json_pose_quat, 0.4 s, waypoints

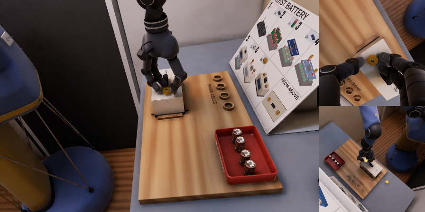R 535 -540 129, 0 0 -100, -36 93 0, 30, tips 0 -27 177, 15 25 178, -15 25 178. Base. Camera 287 -1038 515, 30 71 -64, 86 -50 -15
{"arm": {"position": [0.535, -0.540, 0.129], "rotation": [0.002, -0.184, 0.983, -0.002], "gripper": 0.030, "thumb": [0.000, -0.027, 0.177], "index": [0.015, 0.025, 0.178], "middle": [-0.015, 0.025, 0.178]}, "base": [0.000, 0.000, 0.000]}

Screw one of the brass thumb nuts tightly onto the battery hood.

{"arm": {"position": [0.536, -0.538, 0.129], "rotation": [0.000, -0.548, 0.836, -0.004], "index": [0.015, 0.026, 0.178]}}
